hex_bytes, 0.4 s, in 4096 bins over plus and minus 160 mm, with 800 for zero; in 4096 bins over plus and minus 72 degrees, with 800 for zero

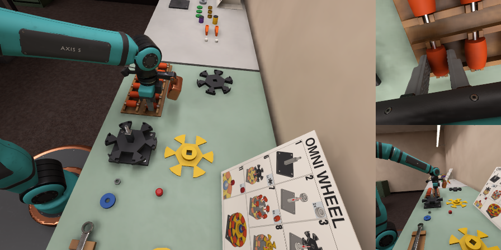R -114 552 513, 0 100 0, 9 0 100, 26. Camera 581, 4 80 60, 100 -5 0

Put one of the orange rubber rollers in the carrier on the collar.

85C6BA662800800800FFF
